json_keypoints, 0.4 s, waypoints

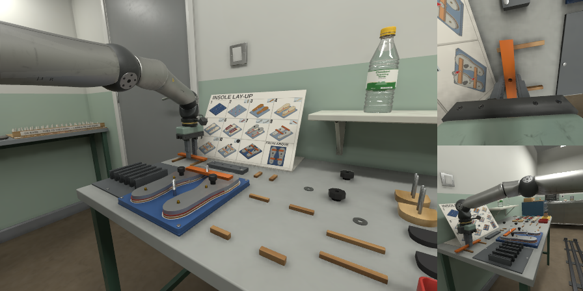R 756 168 5, 1 1 -100, -100 8 -1, 24. Base. Camera 169 -410 222, 78 58 -22, 59 -81 -3
{"arm": {"points": [755.2, 166.6, 125.3, 777.8, 166.3, 5.4, 734.3, 169.8, 5.2]}, "base": [0.0, 0.0, 0.000]}

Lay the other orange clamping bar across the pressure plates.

{"arm": {"points": [741.7, 156.4, 200.1, 752.4, 157.1, 80.1, 732.5, 158.7, 80.0]}, "base": [0.0, -0.2, 0.000]}
